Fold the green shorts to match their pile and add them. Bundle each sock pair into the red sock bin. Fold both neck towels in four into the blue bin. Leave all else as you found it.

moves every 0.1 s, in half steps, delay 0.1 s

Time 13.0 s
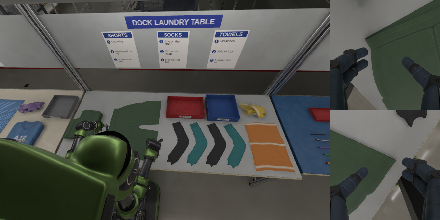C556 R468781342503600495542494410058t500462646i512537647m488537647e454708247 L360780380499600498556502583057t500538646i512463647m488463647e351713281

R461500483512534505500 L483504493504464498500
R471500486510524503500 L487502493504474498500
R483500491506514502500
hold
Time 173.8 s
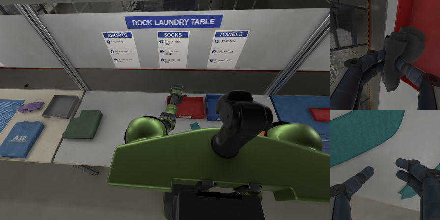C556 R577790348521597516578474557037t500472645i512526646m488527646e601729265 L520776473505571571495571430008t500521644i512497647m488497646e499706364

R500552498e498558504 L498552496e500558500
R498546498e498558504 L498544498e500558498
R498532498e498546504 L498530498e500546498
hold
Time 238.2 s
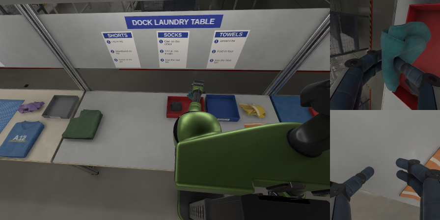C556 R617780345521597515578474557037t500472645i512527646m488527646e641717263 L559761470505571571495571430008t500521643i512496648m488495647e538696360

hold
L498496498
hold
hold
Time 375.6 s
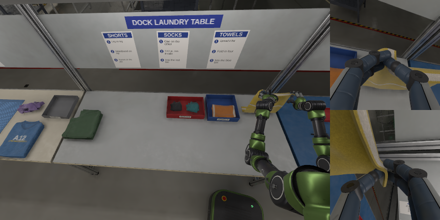C556 R736733429519525595505403525000t500494646i512506648m488505647e721722294 L684732434518547586597480490000t500505645i512501644m488493646e627731306

R496578408488498501500 L496578408505510503500
R496576408486498503500 L495576406505510505500
R495576406486498503500 L495576406505510505500
R495574406486498503500 L495576406505510505500
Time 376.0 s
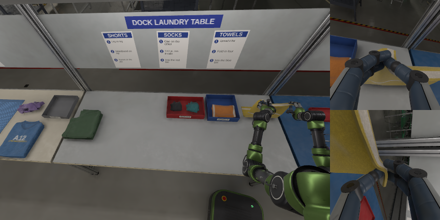C556 R735744416517531593506405531000t500494646i512506648m488505647e721729285 L683743421522546586597482485000t500505645i512501644m488493646e624737295

R497574406486498501500 L495576406505510503500
R497574406486498501500 L495576406507510504500
R497574406486498501500 L493574407507510504500
R495574406486498501500 L493574405507510504500
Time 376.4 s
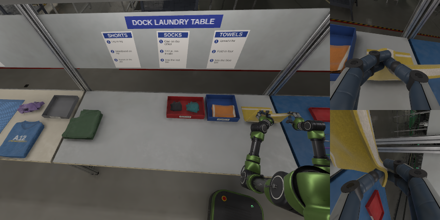C556 R735758399516540590507408539000t500494646i512506648m488505647e720737269 L683757404526543586596485478000t500505645i512501644m488493646e617743278

R495572406486498501500 L493572405507512504500
R495570404486498501500 L494570402507512504500
R494568402486498503500 L494570402509512504500
R494566402486498503500 L494568401509512504500
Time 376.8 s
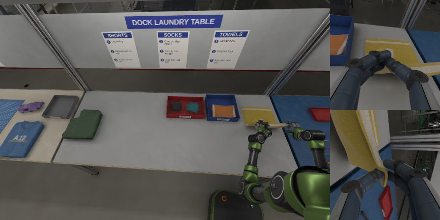C556 R734769385514546588507411546000t500494646i512506648m488505647e719741259 L682768390530541586595488473000t500505645i512501644m488493646e613744268

R494564401486496503500 L491564399509512504500
R495564398486496501500 L491562397507514504500
R495562396486494501500 L490560395510514506500
R495558396486494501500 L492558395510514506500
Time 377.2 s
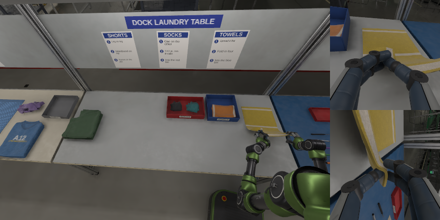C556 R733781367512554584508416553000t500494646i512506648m488505647e718744243 L681780372536537586593492465000t500504645i512501644m488493646e606745253

R494556394484492502500 L492556395512516505500
R494554394486492501500 L492552393510516506500
R494552392486492501500 L490550393509516504500
R493550390486494501500 L491546391507516504500
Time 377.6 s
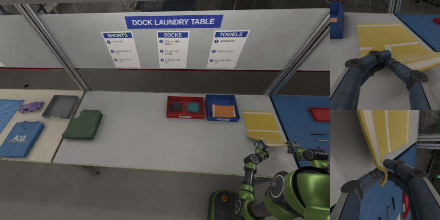C556 R732791350507560579506420560000t500494646i512506648m488505647e716745229 L680789355542533585590497457000t500504645i512501644m488493646e600743243

R495546390485496500500 L491542389507514502500t500476485
R495542388487498499500 L490538387504514501500
R492538386488500501500 L490536387502512500500
R492534385488500501500 L490532385500512500500
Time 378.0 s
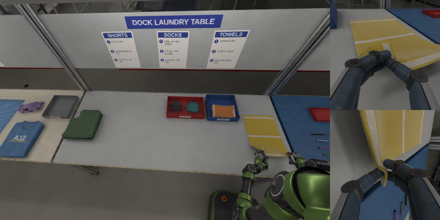C556 R731798332506566575505425566000t500494646i512506648m488505647e714743216 L678796337548531582586500450000t500503645i512501644m488493646e593740235

R492532386490500500500 L492528385500512500500t500480487i500513493
R494524411492500500500 L492522409m500515492
R497514445 L495512446500506500500
Lt500487492i500508496m500510495
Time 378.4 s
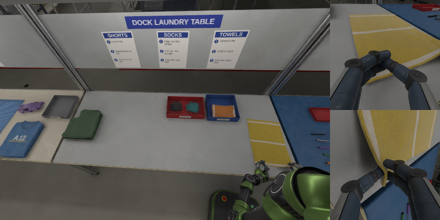C556 R729803315505570571505429570000t500494646i512505648m488505646e711740204 L677800320552531579583500445000t500500643i512501644m488497645e584737231

hold
Lm500511495
Lt500488493i500508496m500509496
Lt500493496i500503498m500505498
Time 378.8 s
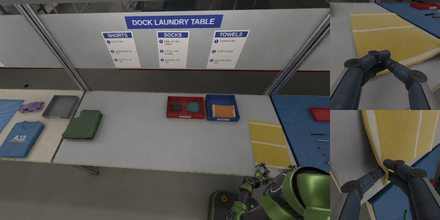C556 R729804314505571570505429571000t500494646i512505648m488505646e711740203 L677801319553531579583500444000t500501643i512500644m488497645e584737231

Lt500499498i500499500m500501499
L502500500t500503501i500496502m500498501
Lt500502500
hold
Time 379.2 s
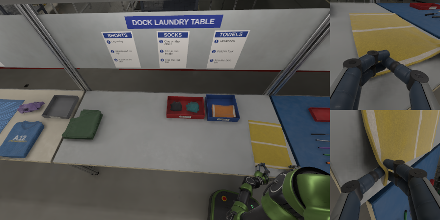C556 R729804314505571570505429571000t500494646i512505648m488505646e711740203 L677801319553531579583500444000t500504644i512499645m488495646e584737231

Li500497501m500499500
hold
Lt500501500
Li500496501
Lm500501500
Lt500501500
Li500496502
Lt500502500
Li500496502
hold
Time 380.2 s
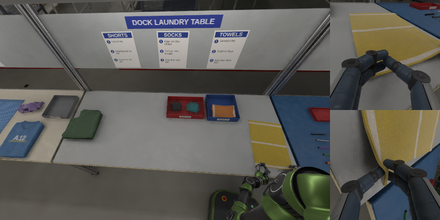C556 R729804314505571570505429571000t500494646i512505648m488505646e711740203 L677801319553531579583500444000t500506644i512495646m488496646e584737231

hold
Lt500493497i500505498m500505498
Lt500485491i500513494m500512494
Lt500481488i500516491m500516492
Lt500489493i500510495m500510495
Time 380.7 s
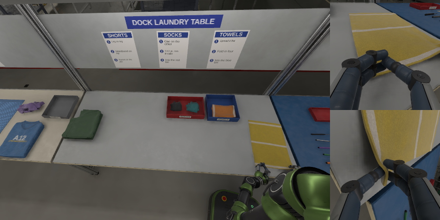C556 R729804314505571570505429571000t500494646i512505648m488505646e711740203 L677801319553531579583500444000t500501641i512498644m488498645e584737231

Lt500496498i500504498m500504498
Lt500503502i500498501m500498501
Lt500504502i500497501m500497501
Li500498501
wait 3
Lt500498499i500502499m500502499
Lt500489495i500509496m500509496
Lt500482489i500516492m500516492
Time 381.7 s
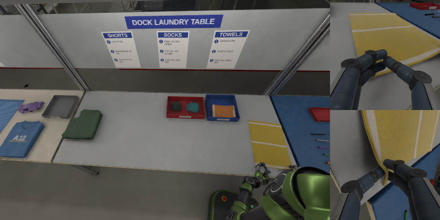C556 R729804314505571570505429571000t500493646i512505648m488505646e711740203 L677801319553531579583500444000t500504642i512496645m488496645e584737231

Lt500485491i500513493m500513493
Lt500493496i500507497m500507497
Lt500500501i500501500m500501500
Lt500505502i500497501m500497501
Lt500504502i500497501
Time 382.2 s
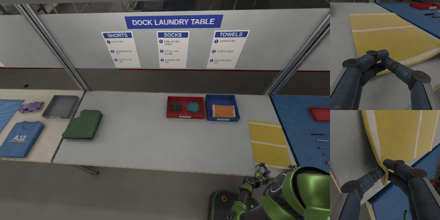C556 R729804314505571570505429571000t500493646i512505648m488505646e711740203 L677801319553531579583500444000t500504642i512497646m488497646e584737231

hold
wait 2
Lt500494497i500506498m500505498
Lt500485491i500513493m500512494
Lt500481488i500517491m500516492
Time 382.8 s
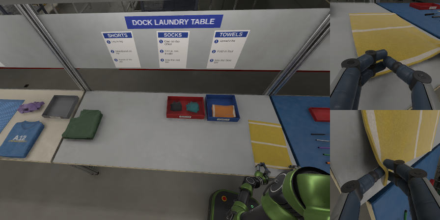C556 R729804314505571570505429571000t500493646i512505648m488505646e711740203 L677801319553531579583500444000t500503642i512497645m488497645e584737231

Lt500489494i500510495m500510496
Lt500496499i500504499m500504499
Lt500503502i500499501m500498501
Lt500505502i500497501m500497501
hold
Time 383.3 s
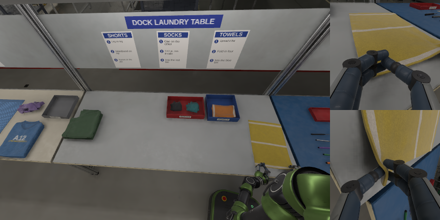C556 R729804314505571570505429571000t500493646i512505648m488505646e711740203 L677801319553531579583500444000t500503642i512497646m488497646e584737231

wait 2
Lt500498499i500502499m500502499
Lt500488494i500510495m500509495
Lt500480489i500517492m500516492
Lt500485492i500513494m500512494
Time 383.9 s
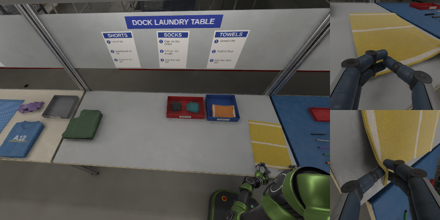C556 R729804314505571570505429571000t500493646i512505648m488505646e711740203 L677801319553531579583500444000t500503641i512497645m488497645e584737231

Lt500493497i500506497m500506497
Lt500501501i500501500m500501500
Lt500505502i500497501m500497501
Lt500504502i500498501m500498501
hold
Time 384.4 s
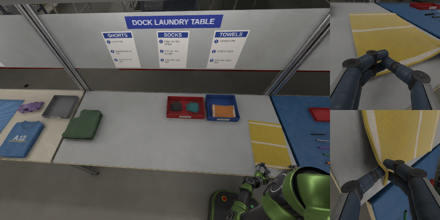C556 R729804314505571570505429571000t500493646i512505648m488505646e711740203 L677801319553531579583500444000t500503642i512497646m488496645e584737231

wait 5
Lt500500501i500501500m500501500
hold
hold
hold
Lt500499500
hold
hold
Li500502500
Li500502499
Lt500499500
hold
hold
Rt500527484
Rt500522487i500483490m500485492 Lt500503500i500498500m500497500
Rt500505495i500498496m500499497 Lt500515502i500487501m500487501
Rt500488499i500513499m500513500 Lt500526501i500477500m500483500
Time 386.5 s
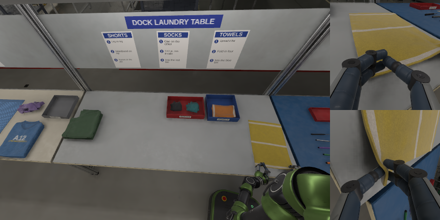C556 R729804314505571570505429571000t500493646i512506647m488506646e711740203 L677801319553531579583500444000t500509644i512493647m488491647e584737231

Rt500483500i500516500m500516501 Lt500524501i500477500m500480500
Rt500482501i500517500m500517501 Lm500484500
Rt500491500i500508500m500508500 Lt500506500m500490500
Rt500498500i500502500
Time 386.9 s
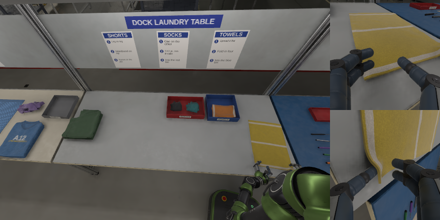C556 R729804314505571570505429571029t500476645i512523646m488522646e711740203 L677801319553531579583500444043t500532645i512471647m488471647e584737231

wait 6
R500500498
R496490474498506500500 L504484501495500503500
R494480442496516501500 L507464504486498510500
R490472426492528502500 L510448508479496514500
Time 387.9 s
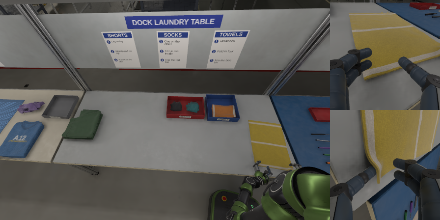C556 R729803312506571570506430571028t500477645i512522647m488522646e711739200 L677800319553533578583500444045t500532645i512470647m488470647e583736231

R487472433488536503500 L511446512473492517500
R484474452486542503500 L515454517473492517500
R484480467484544504500 L518464524471490517500t500499500
R482482478483544506500 L524474531471490517500
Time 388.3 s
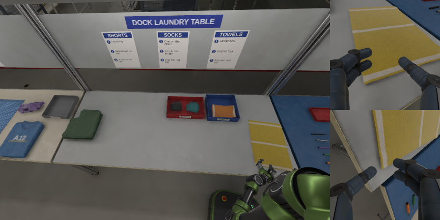C556 R727799302519575563522434572028t500477645i512522647m488522646e714737194 L679792321547548574584500447045t500532645i512470647m488470647e582736232

R482484484483542506500 L525478535471490517500
R480486486482542509500 L529482540471490516500
R480488486482542511500 L530482544471488516500
R479490489483542513500 L533484549471488516500
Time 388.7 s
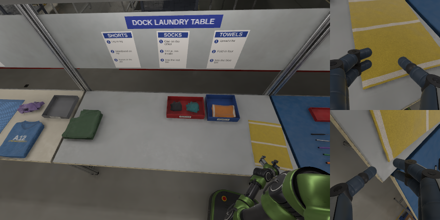C556 R724797299529582549542443570028t500477645i512522647m488522646e718738198 L684789326538563567587500451044t500531645i512470647m488470647e588740238

R479490491484542512500 L535484551471488516500
R479490491485542514500 L538486552471488516500
R479490491485544514500 L540488552470488514500
R479490489485542516500 L540490552470488514500
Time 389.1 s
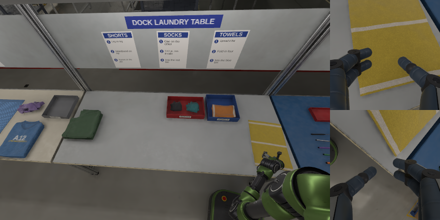C556 R721795297533588534562452563028t500477645i512522647m488522646e719740203 L689787334528576558590500457044t500531645i512470647m488470647e600744249

R478490487485542516500 L540492552470488514500
R478492485488542517500 L539492550472488511500
R478492485490542517500 L539494548472488511500
R478492485490542519500 L538496544470488512500
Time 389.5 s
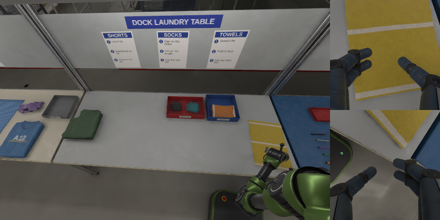C556 R718794295532592521577462551028t500477645i512522647m488522646e718741206 L695787342520585548593500462044t500531645i512470647m488470647e609745259

R475490484491542521500 L540498544470488512500
R473490484493542520500 L539500542469488510500
R473492484493542522500 L541502541471488509500
R473492484495542522500 L541504541471488507500
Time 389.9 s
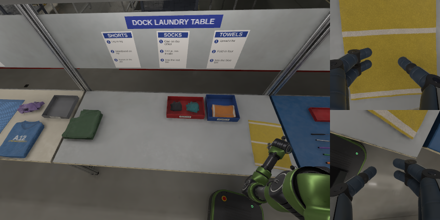C556 R713793292524597508592474530028t500477645i512522647m488522646e717741206 L702787350510594532595500470044t500531645i512470647m488470647e624743275

R471492484495542522500 L541506541471488507500
R469492485498542523500 L542508543471486507500
R470494487498542523500 L543510541471486507500
R469496485500540523500 L543512541470486505500
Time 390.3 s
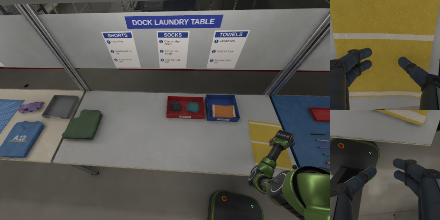C556 R709792290513599501599487507028t500477645i512522647m488522646e716740204 L709788356504599517597500477044t500531645i512470647m488470647e634737288

R469496485501540522500 L543514541470486505500
R476496487502532518500 L532510531478490503500
L519506518486494501500
hold
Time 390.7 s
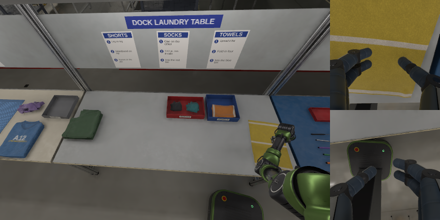C556 R704791288501600500599499486028t500477645i512522647m488522646e714739199 L716791362500600502599500484044t500531645i512470647m488470647e643730299

R496498499500502502500
hold
hold
hold
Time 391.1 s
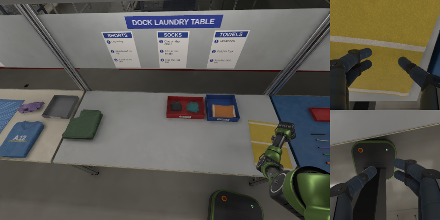C556 R704791288500600500599500484028t500477645i512522647m488522646e714739199 L716791363500600500599500484044t500531645i512470647m488470647e643729300

R500500498
L498498499
R498502499
hold
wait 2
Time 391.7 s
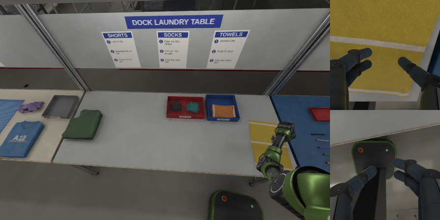C556 R704791288500600500599500484028t500477645i512522647m488522646e714739199 L716791363500600500599500484044t500531645i512470647m488470647e643729300

hold
B504501500
B514503500
B528506500
B539509500
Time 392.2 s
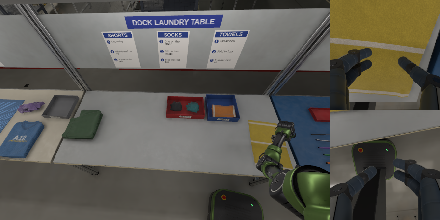C556 R704791292500600501599500484028t500477645i512522647m488522646e714739205 L716790367500600501599500484044t500531645i512470647m488470647e643729305

B547511500
B552511500
B553511500
B549511500
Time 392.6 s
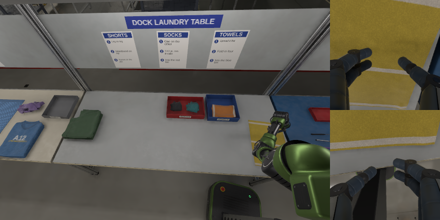C556 R704791315500600500599500484028t500477645i512522647m488522646e715739226 L717791390500600500599500484044t500531645i512470647m488470647e644729327

B541509500
B531507500
B519504500
hold
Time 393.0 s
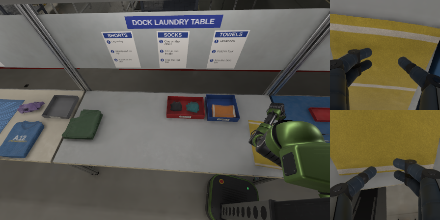C556 R705791329500600500599500484028t500477645i512522647m488522646e716738240 L718791405500600500599500484044t500531645i512470647m488470647e644730340

hold
R500498494
hold
hold
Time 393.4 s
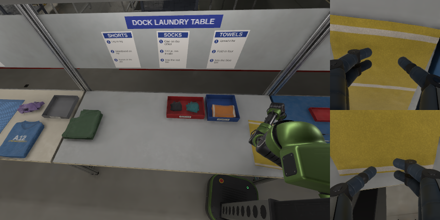C556 R705791328500600500599500484028t500477645i512522647m488522646e716738240 L718791403500600500599500484044t500531645i512470647m488470647e644730340

hold
hold
hold
hold
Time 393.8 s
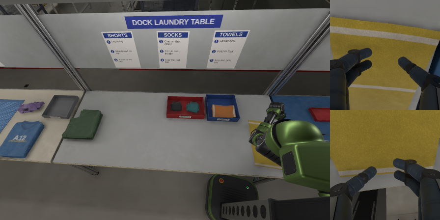C556 R705791329500600500599500484028t500477645i512522647m488522646e716739240 L718791404500600500599500484044t500531645i512470647m488470647e645729341

hold
hold
hold
R498514499t500497500i500503500m500503500 L498514499
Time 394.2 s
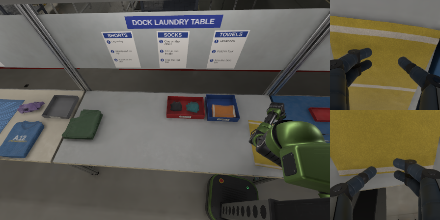C556 R705791329500600500599500484028t500477645i512522647m488522646e716739240 L718791404500600500599500484044t500531645i512470647m488470647e645729341

R496528499t500492500i500509500m500508500 L496528499
R495540497i500508500 L495540497
R495544497500502500500 L495544497
R496546499 L495544497
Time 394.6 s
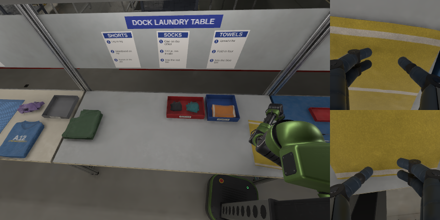C556 R705797329500600500599500484043t500469645i512530647m488529646e716739240 L717797404500600500599500484044t500531645i512470647m488470647e645729341

R496546499 L496546499
R494544500 L496544499
R494542500 L496542499500502500500
R495530497 L498530499
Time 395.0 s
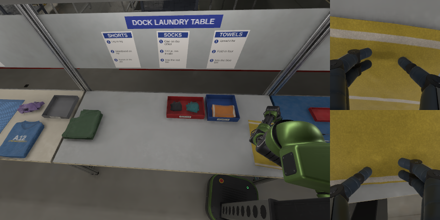C556 R704804329500600500599500484044t500469645i512530647m488530646e716739240 L717804404500600500599500484044t500531645i512470647m488470647e645728342

hold
hold
hold
hold
L497500497
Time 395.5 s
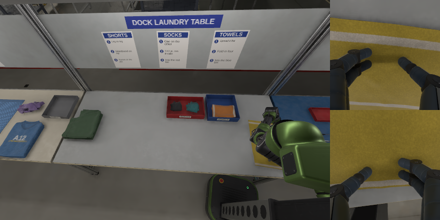C556 R704806329500600500599500484044t500469645i512530647m488530646e716739240 L717806404500600500599500483044t500531645i512470647m488470647e646727343

R498502500 L498502499
R498504500 L498506499
R498506499 L498506499
R500506498 L500506498
R500506498 L500506498
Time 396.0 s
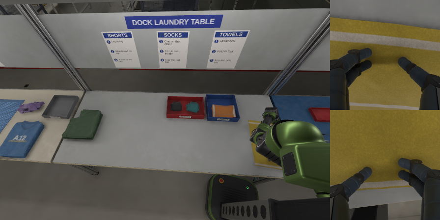C556 R704807329500600500599500484044t500469645i512530647m488530646e716739241 L717807404500600500599500483044t500531645i512470647m488470647e646727343

R500506498 L500506498
R498506499 L498506499
R498506499 L498506499
Lt500501500
